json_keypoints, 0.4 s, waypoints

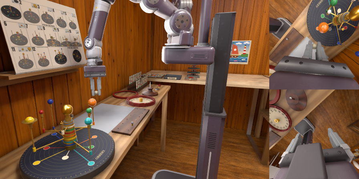R 177 -446 297, 0 0 -100, -47 -88 0, 94. L 385 397 221, -11 16 -98, 82 57 0, 17. Base. Camera -37 1040 426, 33 -91 -24, -94 -34 0
{"right": {"points": [177.5, -446.6, 417.1, 204.3, -396.2, 297.2, 150.4, -496.6, 297.1]}, "left": {"points": [398.7, 377.7, 338.6, 400.2, 407.9, 221.0, 370.1, 386.8, 221.0]}, "base": [0.0, 0.0, 0.000]}

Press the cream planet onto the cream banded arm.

{"right": {"points": [177.3, -446.2, 417.3, 204.2, -395.9, 297.3, 150.3, -496.3, 297.3]}, "left": {"points": [396.4, 517.6, 375.3, 398.7, 544.7, 258.1, 379.7, 538.5, 257.9]}, "base": [-0.1, 0.0, 0.000]}
